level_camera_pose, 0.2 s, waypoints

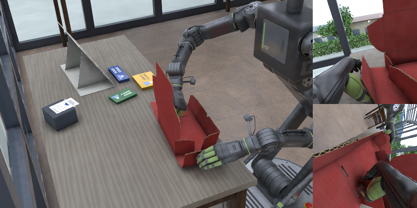R 7 956 1359, -45 87 -19, 45 4 -89, 0, tips 19 31 121, 21 45 124, 5 38 121, -12 47 122, -28 88 110. L 133 932 1063, -56 77 29, 80 43 42, 78, tips 14 -1 124, 21 -94 125, 4 -94 125, -13 -95 121, -28 -95 107. Base. Camera 975, -4 54 84, 100 7 0
R502739590455587481545504411000t500500500i500500500m500500500r500500500l500500500 L533733516444577529580543542078t500500500i500500500m500500500r500500500l500500500 B500500500

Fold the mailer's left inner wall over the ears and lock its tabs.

R503743590456588482546505411000t499525490i497484491m500499500r500501500l500501500 L531725521445581519582548532081t501502500l500499499
